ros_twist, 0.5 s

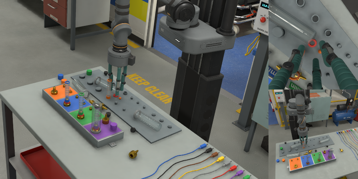R 434 71 51, -1 0 -100, -99 -14 1, 42. Base. Camera 1232 1496 990, -46 -74 -50, -87 48 9

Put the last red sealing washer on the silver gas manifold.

twist: {linear: {x: 0.000, y: 0.001, z: -0.033}, angular: {x: 0.00, y: 0.00, z: 0.00}}
gripper: {position: 0.042}
cmd_vel: {linear: {x: 0.000, y: 0.000}, angular: {z: 0.000}}
